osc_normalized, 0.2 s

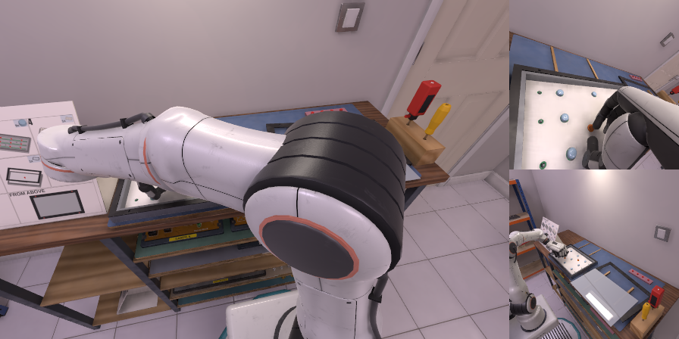R 476 297 35, 3 -2 -100, 72 -69 4, 6, tips 24 47 155, 25 86 157, 9 62 102, -14 55 89, -31 57 79. Base. Head -11 46. Camera 19 142 538, 68 -14 -72, -20 -98 0

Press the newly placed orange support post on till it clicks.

[-0.001, 0.002, -0.069, 0.000, 0.000, 0.000, 0.91, 0.000, 0.000, 0.000, 0.000, 0.000, 0.000, -0.006, 0.002, 0.011, 0.001, 0.001, 0.017, 0.000, 0.000, 0.008, 0.000, 0.000, 0.000, 0.000, 0.000]
